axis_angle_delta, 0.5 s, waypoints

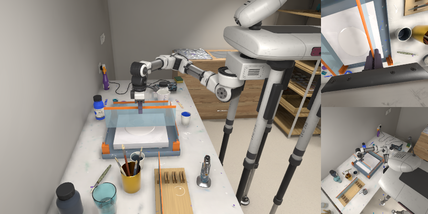R 696 13 241, 0 1 -100, 1 100 1, 3. Base. Camera 675 951 797, -8 -87 -50, -100 8 1

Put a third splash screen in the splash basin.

position: 0.0 6.2 -0.5; rotation: -0.21 0.02 0.98 0.5; gripper: 0.0
base: 0.0 0.0 0.0
